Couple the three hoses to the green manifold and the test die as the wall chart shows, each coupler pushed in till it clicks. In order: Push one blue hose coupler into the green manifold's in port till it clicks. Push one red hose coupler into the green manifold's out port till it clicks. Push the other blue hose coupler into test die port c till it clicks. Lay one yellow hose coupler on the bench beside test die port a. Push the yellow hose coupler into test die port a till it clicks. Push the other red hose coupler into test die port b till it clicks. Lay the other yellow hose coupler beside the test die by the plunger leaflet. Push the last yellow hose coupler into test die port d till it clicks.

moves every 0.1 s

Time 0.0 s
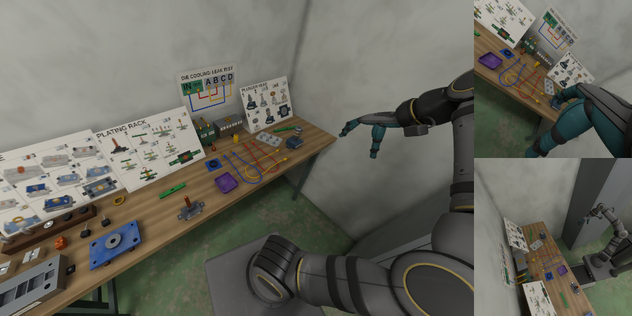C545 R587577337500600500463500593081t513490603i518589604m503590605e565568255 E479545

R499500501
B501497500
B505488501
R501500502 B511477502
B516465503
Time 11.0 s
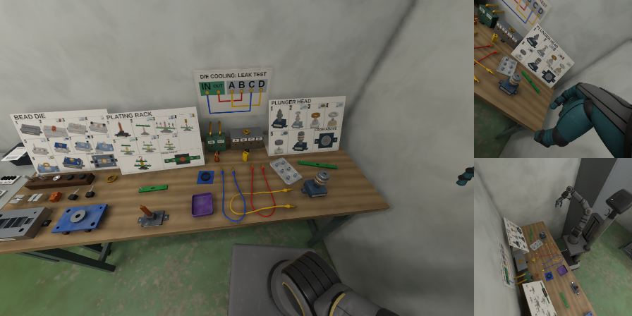C547 R624577293500600500506500600028t513511604i512567605m505537562e569567227 E503547

R485499520
R478500527
R470500536
R464501541500499500500
R459503545500498500500
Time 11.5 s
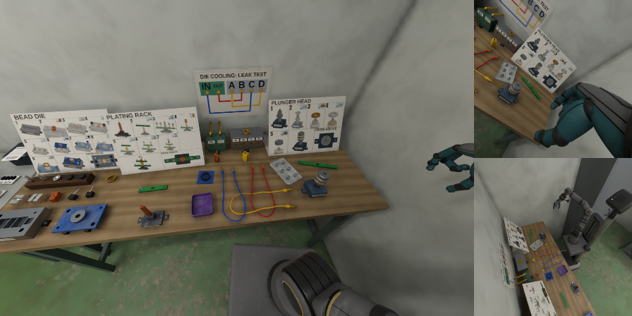C547 R614577305500600500506500600028t513511604i512567605m505537562e566564229 E503547

R456504546
R454507545501497500500
R452508543501497500500
R451511541501496500500
R450512540501496499500
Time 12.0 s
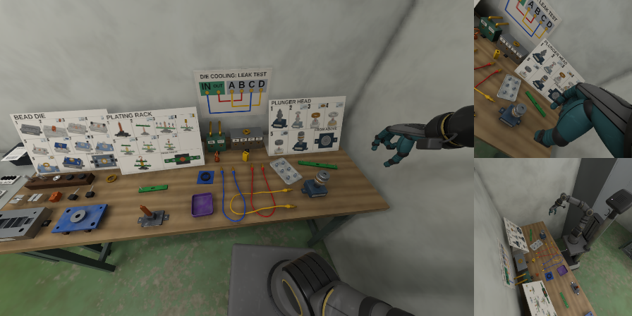C547 R593580324501600500502500600028t513511604i512567605m505537562e561560233 E503547

R449515537501495499500e497495509
R448516535501494499500e498495510
R448518533501494499500e498495511
R448520532501493499500
R448522531501493499500
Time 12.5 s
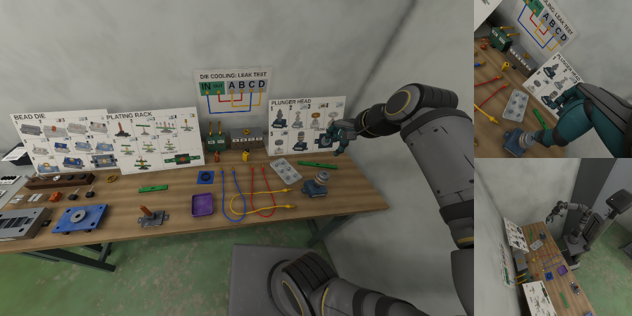C547 R571587339503600501493499600028t513511604i512567605m505537562e559558238 E503547

R448524530501492499500
R450526531501491499500
R451528532501490499500
R454531533501489499500
R456532534501488499500
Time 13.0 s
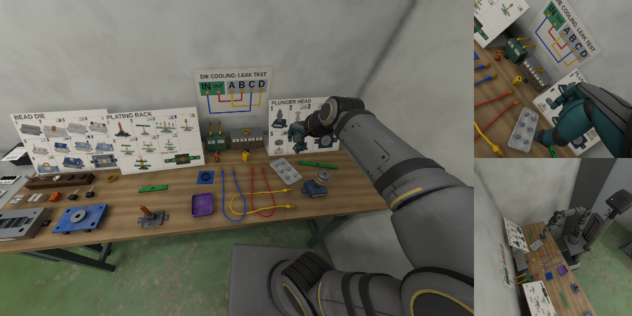C547 R548599352505600502479499598028t513511604i513567605m505537562e556554248 E503547

R460534536501487498500
R462536537502486498500
R465538538502485498500
R468539539502484498500
R472541540502483497500
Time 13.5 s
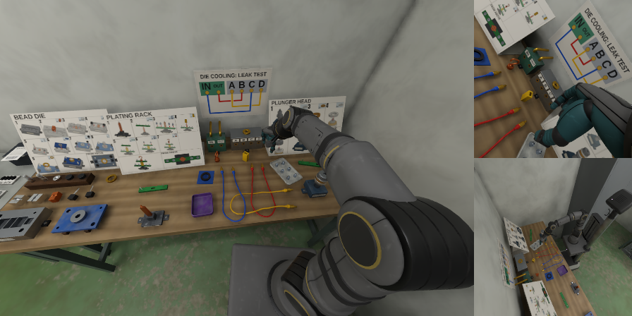C547 R531615368507600504459499591028t513511604i513567605m505537562e544553267 E503547

R474542541503482497500
R477544541503482497500
R479544541503482497500
R480544540502482497500
R481542539502482498500
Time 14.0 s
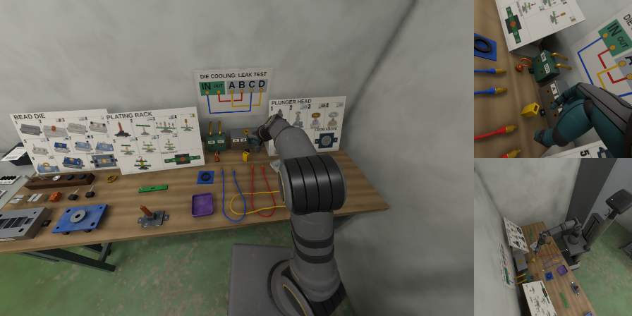C547 R520634385510599509436500577028t513511604i513567605m505537562e531561289 E503547

R483537535502484498500
R486531529502486499500
R490523522502490499500
R494516515502493499500
R497508509
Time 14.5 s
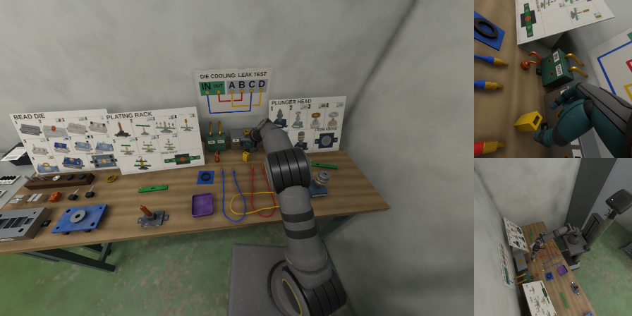C547 R514647397511599512423501563028t513511604i513567605m505537562e529573304 E503547

R499503504501498500500
R500500501
hold
hold
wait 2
R501498499
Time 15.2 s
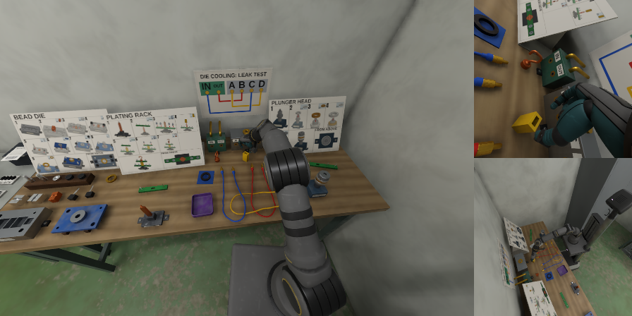C547 R514648398511598514422500562028t513511604i513567605m505537562e529574305 E503547

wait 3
R501500500
hold
hold
R501504500
R502508500
R502513500
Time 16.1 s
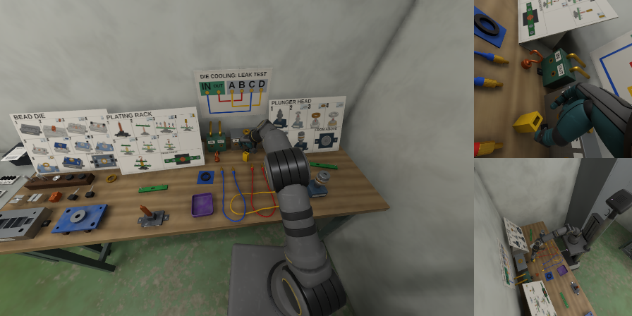C547 R514649398511598514422500562028t513511604i513567605m505537562e529574305 E503547

R502516501
R501517501e497507505
R501517500t500503500i500497500
R500515500t500506500i500495500
R501512500i500495500
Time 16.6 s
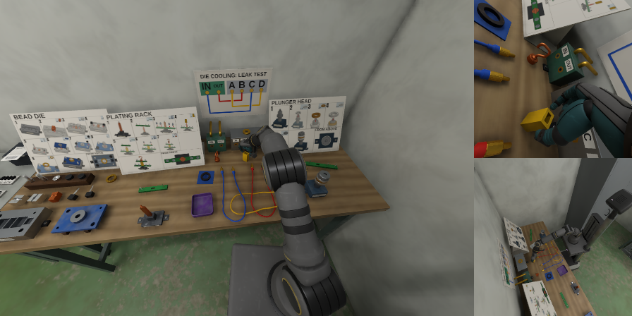C547 R514656398511598513422500562025t513513604i513565605m505537562e529576307 E503547

R501508500t500505500i500495500
Rt500504500i500495500
Rt500504500i500495500
Rt500504500i500495500
Rt500504500i500495500
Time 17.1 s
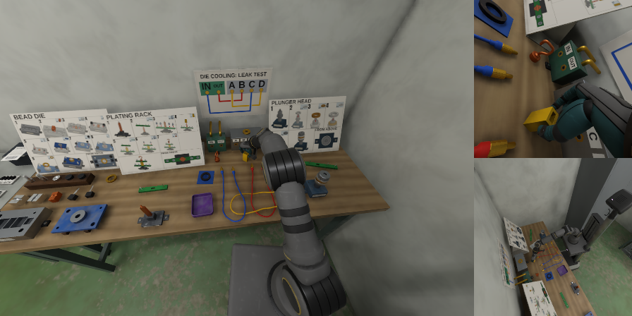C547 R514658398511598513422500562015t513520605i513558606m505537562e529577308 E503547

Rt500499500i500499500
Rt500504499i500496499m500500499
Rt500508498i501492498m500500497
Rt501509498i501492498
Rt501509498i502491498m500500497
Ri501491498m500500497
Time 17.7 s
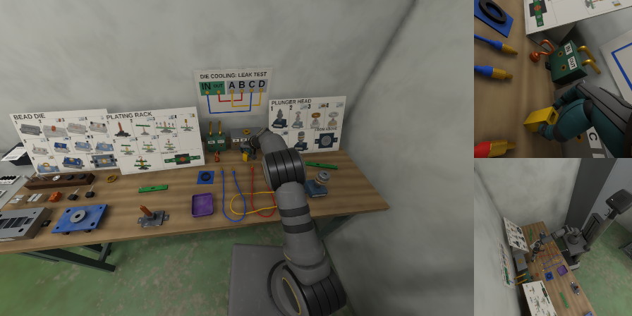C547 R514658398511598514422500562013t513521604i513557605m505537559e529577308 E503547

hold
R500495499m500500497
R499492498
R496492493
R492495487m500500498
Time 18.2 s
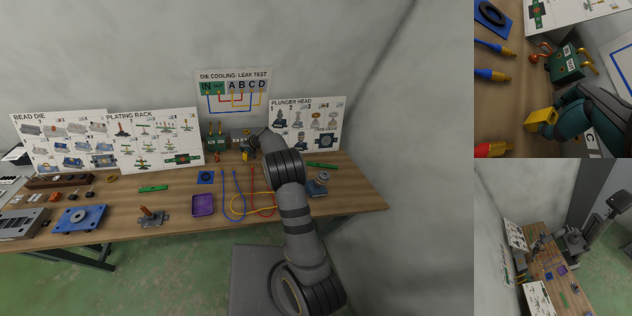C547 R513657398511598514422500562013t513521604i513557605m505537556e529576307 E503547

R488497481
R486499479
R488500482m500501498
R492502488
R496505494
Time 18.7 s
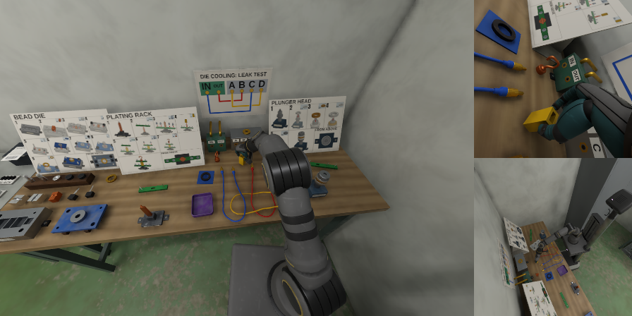C547 R508656390511598514422500562014t513521604i512557605m505538553e528571302 E503547

R499506497
R501505499
hold
hold
hold
Rt500507499i501493499
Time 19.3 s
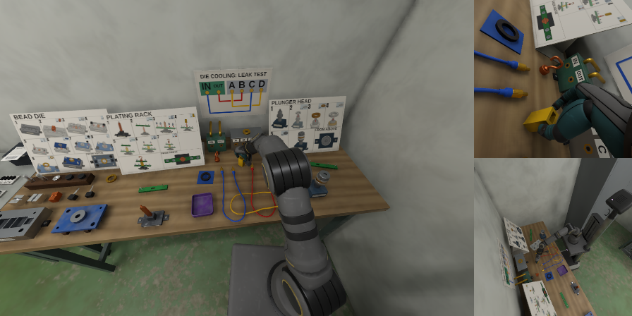C547 R508658389511598514422500562014t513521604i512557605m505538553e528571302 E503547

Rt500502500i500498500
Rt500499500i500501500
Rt500499500i500501500
Rt500498500i500502500
Rt500498500i500502500
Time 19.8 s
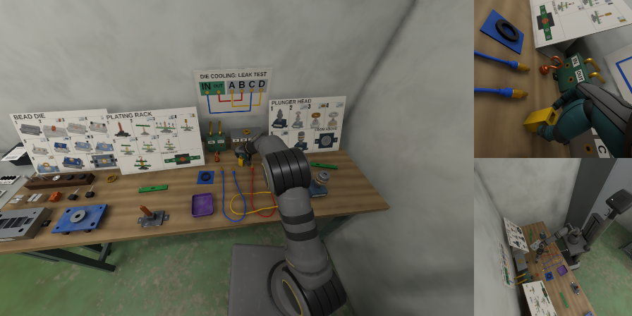C547 R508658389511598514422500562017t513519605i512559606m505538553e528571302 E503547

Rt500494500i500506500m500500502
Ri500506500m500499505
Rm500498506
Rm500499506
Rm500500505
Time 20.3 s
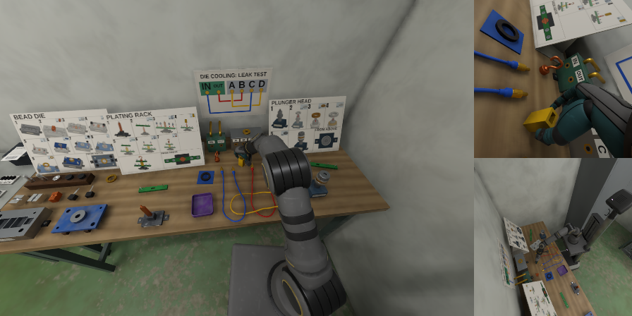C547 R508658389511598514422500562025t513513605i512565606m505536559e528571302 E503547

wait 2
Rm500500501
hold
R501494500
R501488500
R500480500
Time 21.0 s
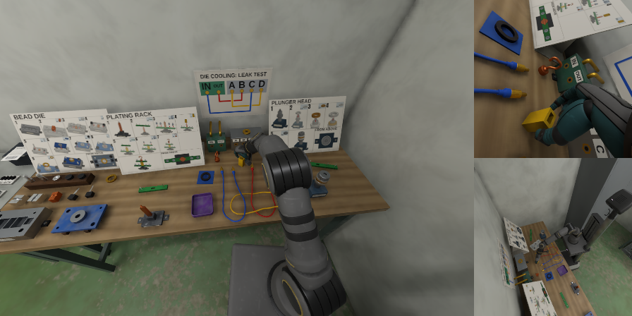C547 R508657389511598514422500562025t513513605i512565606m505536562e528571301 E503547

R497476501t500503500i500496500
R490479503500497500500t500505500i500494500
R480485505500493500500t500505500i500494500
R468491507500489500500t500505500i500495500
R458493510500486500500t500504500
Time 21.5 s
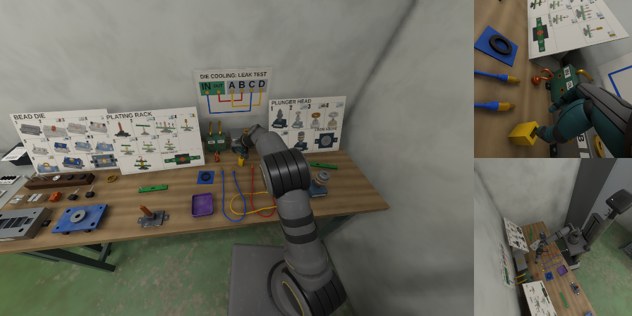C547 R502649391510598514418500557017t513518605i512559606m505536562e526570301 E503547

R451493512500483500500t500501499i501496499e483522515
R448494513500482500500t500506499i501492498m500500499
R453494512500484501500t500501500i500498500m500500501
R459495509500486501500t500504500i500497500m500500499
R471496507501490501500t500499501i500504501m500500501
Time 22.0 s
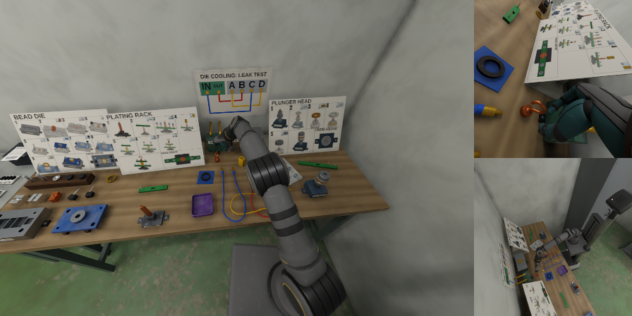C547 R481646396507599516406501535011t513522604i513554605m505536562e520582308 E503547

R480497505501493501500i500503500
R489498503t500499500
R496498501500498500500
R500499500500499500500
R501499500
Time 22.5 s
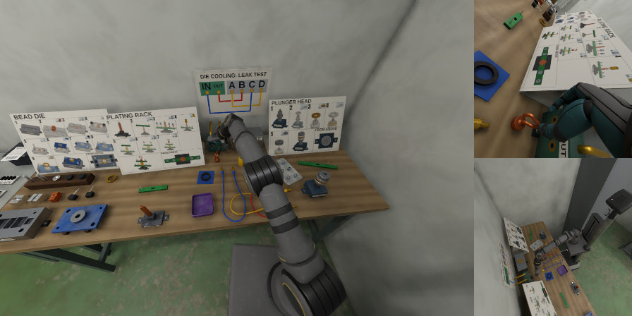C547 R475646397505598517404500528012t513522604i513557605m505536563e518586310 E503547

hold
R501500500
R501503500
R500507500
R500512500
R500515500t500503500i500498500
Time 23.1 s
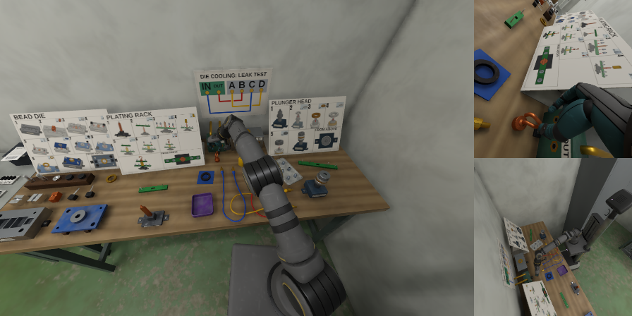C547 R475648397505598517404500528012t513522604i513557605m505536563e518587311 E503547

R501516500t500505500i500496500
R501513500
R501508500t500504500i500496500
Rt500504500i500496500
Ri500496500
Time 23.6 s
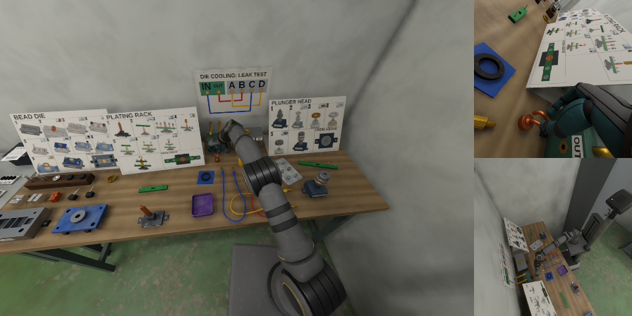C547 R475653397505598517404500528004t513527604i513552605m505536563e518588311 E503547

Rt499504500i500495500
Rt500504500i501495500
Rt500504500i501495500
Rt500499500
Rt500504499i500496499m500500499
